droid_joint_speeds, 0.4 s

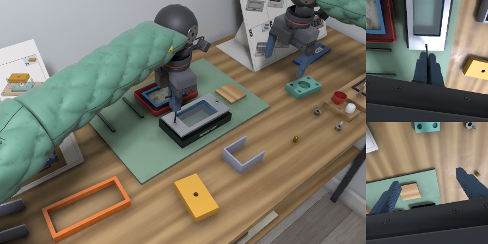R joints 109 70 -96 104 98 -99 -56, 718 -490 137, 0 0 -100, -100 -1 0, 100. L joints 102 14 -91 88 -78 89 155, 770 -149 119, -1 -5 -100, -99 17 0, 4. Torso joints 452. Base. Camera 302 246 667, 53 -48 -70, -63 -78 6

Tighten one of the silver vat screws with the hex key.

[0.00, 0.00, 0.00, -0.01, 0.00, 0.00, 0.00, 0.09, -0.01, 0.00, -0.01, -0.01, -0.01, -0.01, -0.01, 1.00, -0.001, 0.000, 0.000, 0.000]
